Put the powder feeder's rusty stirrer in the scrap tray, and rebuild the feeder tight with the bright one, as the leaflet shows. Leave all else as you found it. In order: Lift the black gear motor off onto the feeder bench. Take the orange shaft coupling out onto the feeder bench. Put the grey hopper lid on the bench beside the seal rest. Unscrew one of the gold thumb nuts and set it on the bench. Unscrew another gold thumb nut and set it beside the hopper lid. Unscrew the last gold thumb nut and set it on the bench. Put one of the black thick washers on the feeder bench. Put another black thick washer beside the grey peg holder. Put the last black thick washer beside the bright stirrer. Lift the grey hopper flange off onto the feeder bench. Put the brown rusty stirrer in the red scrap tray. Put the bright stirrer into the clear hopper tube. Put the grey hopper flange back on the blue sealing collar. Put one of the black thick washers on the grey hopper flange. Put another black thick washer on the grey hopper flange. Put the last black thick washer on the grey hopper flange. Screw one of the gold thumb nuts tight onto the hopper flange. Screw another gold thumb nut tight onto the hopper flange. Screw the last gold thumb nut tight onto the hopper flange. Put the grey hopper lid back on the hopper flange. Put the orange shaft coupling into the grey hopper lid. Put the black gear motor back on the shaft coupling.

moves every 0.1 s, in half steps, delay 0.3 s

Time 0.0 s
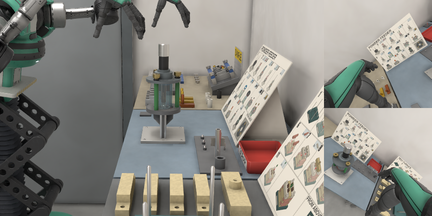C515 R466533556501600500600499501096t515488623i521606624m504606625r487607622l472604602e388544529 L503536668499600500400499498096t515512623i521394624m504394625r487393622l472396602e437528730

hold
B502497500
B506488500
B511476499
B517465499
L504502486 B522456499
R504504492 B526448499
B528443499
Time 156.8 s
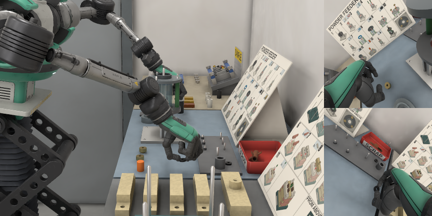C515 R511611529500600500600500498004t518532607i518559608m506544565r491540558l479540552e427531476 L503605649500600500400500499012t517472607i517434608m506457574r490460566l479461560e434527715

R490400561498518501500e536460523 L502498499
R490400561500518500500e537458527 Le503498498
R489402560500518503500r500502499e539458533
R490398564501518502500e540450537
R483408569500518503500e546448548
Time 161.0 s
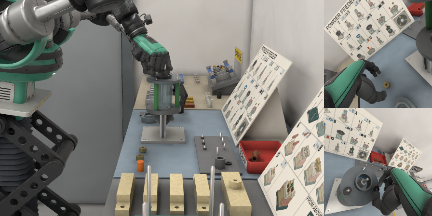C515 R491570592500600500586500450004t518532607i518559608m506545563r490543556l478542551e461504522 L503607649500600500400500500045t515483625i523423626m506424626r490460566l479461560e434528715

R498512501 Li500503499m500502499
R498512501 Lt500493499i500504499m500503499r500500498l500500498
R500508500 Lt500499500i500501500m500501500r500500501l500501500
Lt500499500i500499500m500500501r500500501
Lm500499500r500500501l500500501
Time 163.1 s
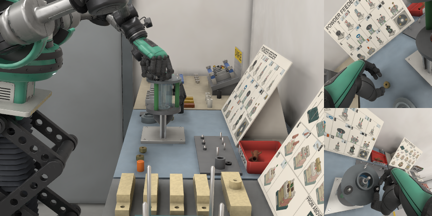C515 R491573592500600500586500450012t517528607i517566608m506544571r490541561l479539556e461506522 L503607649500600500400500500028t515475624i524432625m506432625r490460566l479461560e434528715

R506432495l500500501
R520440484e484478482
R539462466r500499501e483486472
R563488450m500501501
R578506438
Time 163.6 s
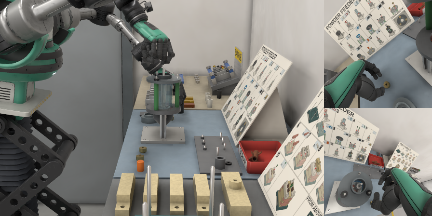C515 R492559591500600500586500450011t517529607i517566608m506543573r490541565l479539559e459501520 L503607649500600500400500500028t515475625i524432625m506432625r490460566l479461560e434528715

R583514431
R582520430
R581528431e494522469
R573540432t500497500i500502500
R567552434
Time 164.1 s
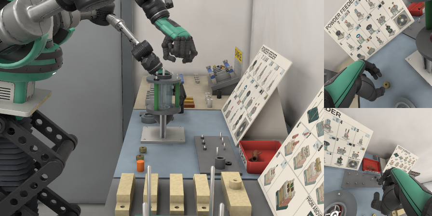C515 R510557577499600500586500450011t518529607i517566608m506544574r490540566l479539560e456503512 L503607649500600500400500500028t515475624i524432625m506432625r490460566l479461560e434528715

R557568437
R548578441
R541584445e500534484
R537588447
R536588449
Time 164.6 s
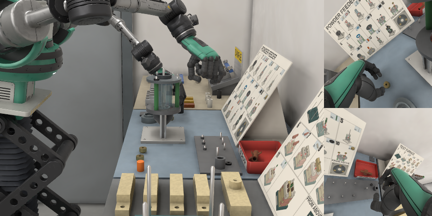C515 R527570560499600499586501450015t517526607i517568608m506544574r490540566l479539560e455511505 L503607649500600500400500500028t515475624i524432625m506432625r490460566l479461560e434528715

R535590447502500499500
R537588447
R534584450e506536501
R528572458e505528503
R522554470
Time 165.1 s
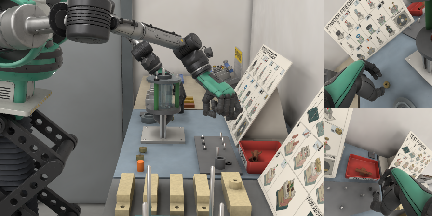C515 R537592546499600500587501450015t517526607i517568608m506544574r490540566l479539560e456521501 L503607649500600500400500500028t515475624i524432625m506432625r490460566l479461560e434527715

R514534482
R507514492
hold
hold
hold
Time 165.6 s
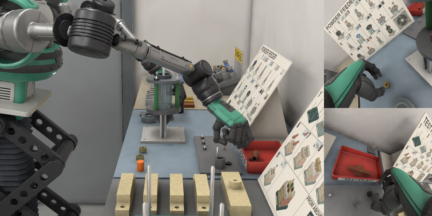C515 R544607538499600500587501450015t517526607i517568608m506544574r490540566l479539560e457528502 L503607649500600500400500500028t515475624i524432625m506432625r490460566l479461560e434528715

R496518501
R493536501
R492550499
R492548499499500498500
R494540499
R497528500
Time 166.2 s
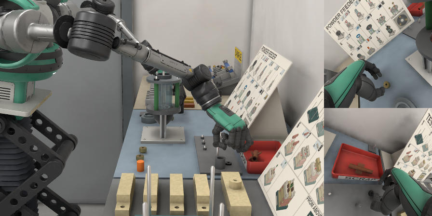C515 R543611538500600500587501450015t517526607i517568608m506544574r490540566l479539560e457530502 L503607649500600500400500500028t515475625i524432625m506432625r490460566l479461560e434528715

R499516498e505504506
Re502496503
Rr499500502
hold
R497506500r500500502
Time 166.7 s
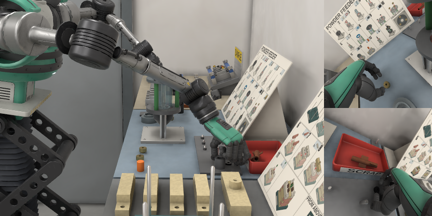C515 R542619538501600499587499450015t517526607i517568608m506544574r490540564l479539560e458534504 L503607649500600500400500500028t515475625i524432625m506432625r490460566l479461560e434528715

R500502500495508507500t500503499i500497499m500500499r500500501l500500499
R501498502487518510500t500505498i501495498m500500497r500500498l501500497
R501498504482522512500r500500497
R499498506483520511500t500499501i500501501m500500501r500500502l500500501
R498502504489512509500r500500502l500500502
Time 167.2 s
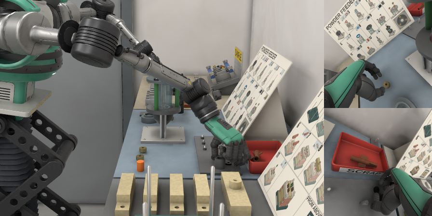C515 R542619537498600497585500447013t517527606i517567607m506544574r490540565l479539559e459534505 L503607649500600500400500500028t515475624i524432625m506432625r490460566l479461560e434528715

R498504501
Rr500500501
R500502500
hold
hold
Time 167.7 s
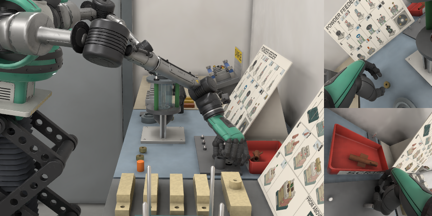C515 R542619538490599488578500437012t517528607i518566607m506544574r490540565l479539559e463535514 L503607649500600500400500500028t515475625i524432625m506432625r490460566l479461560e434528715

Rt500505500i500496501
hold
Ri500496501
Ri500495500
Ri501495500
Rt500498499i500499500
Rt500501498i500499499m500500498r500500499l500501499
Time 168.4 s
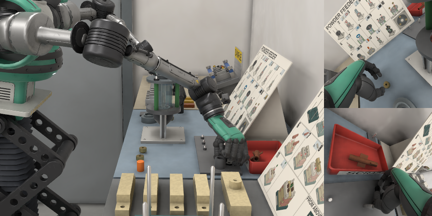C515 R542619538490599488578500437006t517532607i518562608m506544574r490540566l479539559e464535514 L503607649500600500400500500028t515475624i524432625m506432625r490460566l479461560e434528715

Rt500503498i500498499m500500497r500500497l501500497
Rt501504499i501497499m500500497
Rm500500497r500500497l501500497
R500496500i501496499m500500497r500500497
R500488500t500503499m500500497l500501498
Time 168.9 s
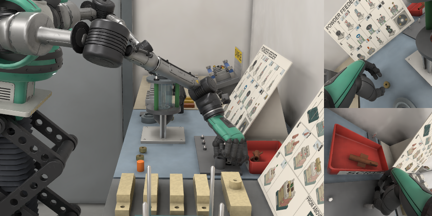C515 R542619538490599488578500437005t517532606i518561607m507544572r490540564l479539557e464535514 L503607649500600500400500500028t515475625i524432625m506432625r490460566l479461560e434528715

R500472500i500495498m500500497r500501497l500501498
R500456500t500505498m500500497
R500450500i501495498m500500497r500501497l500501498
R500454500e497474492
R499470498m500501497r500501498l500501498e496478495
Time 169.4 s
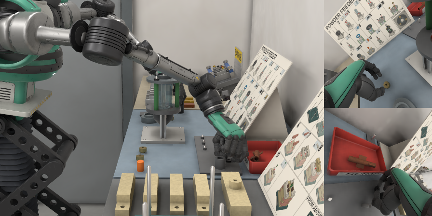C515 R542615538490599488578500437005t518532606i518560608m507544567r490541560l479540554e463534513 L503607649500600500400500500028t515475624i524432625m506432625r490460566l479461560e434528715

R500486500
R500496500
Rr499501499
hold
R497490505500502500500
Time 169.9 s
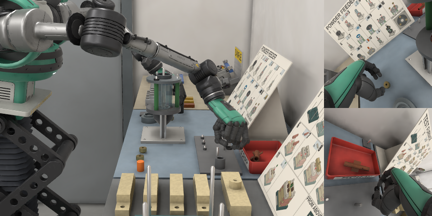C515 R542607538490599488578500437005t518532606i519560608m507545563r490542557l478541551e462529511 L503607649500600500400500500028t515475625i524432625m506432625r490460566l479461560e434527715

R488472514500504500500
R480448529500506500500
R470426542500506500500
R465412553500508500500
R462406555500510500500e499454511
R462404558500510503500e499452518
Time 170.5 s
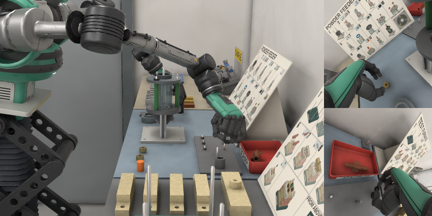C515 R540602541490599488576500435005t518532607i519560608m507545563r490542556l478541551e462526511 L503607649500600500400500500028t515475625i524432625m506432625r490460566l479461560e434528715

R461404557500510503500e501456524
R460406560500510503500e501454530
R459410564501510502500
R456420573500510503500
R456430583498510501500e504458560
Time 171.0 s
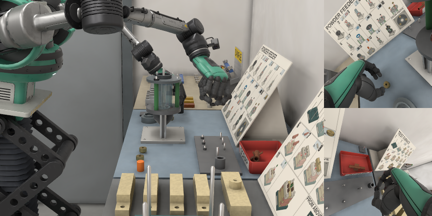C515 R530579555490599489571500429005t518532607i519560608m507545563r490542556l478541551e462515514 L503607649500600500400500500028t515475624i524432625m506432625r490460566l479461560e434528715

R457446593498510501500e498446575
R454460600500510500500e496448585
R452472604501510502500e498468588
R454480606501510502500
R459494594501508502500
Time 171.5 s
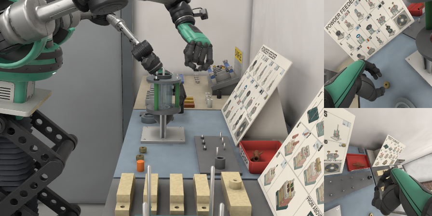C515 R519559574489599490564499423005t518532607i519560608m507545563r490542556l478541551e462504527 L503607649500600500400500500028t515475625i524432625m506432625r490460566l479461560e434527715

R468508576500506500500t500504498i501494497r500501499
R480526549500504500500
R489546522
R498554504
R499552498e508520501
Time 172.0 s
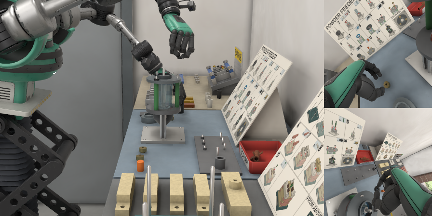C515 R508556599488599491558500419005t518532607i519560608m507545563r490543556l478541551e462501547 L503607649500600500400500500028t515475625i524432625m506432625r490460566l479461560e434527715

R500536500e502508503
R500516500e500500503
R500504500e502504499
Re502504496
hold
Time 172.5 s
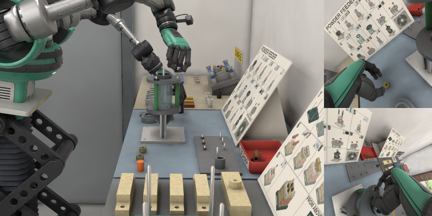C515 R507568602487599491557500418005t518532607i519560608m507545563r490543556l478541551e464506550 L503607649500600500400500500028t515475624i524432625m506432625r490460566l479461560e434527715

hold
hold
R500506500
R502510499
R502508499
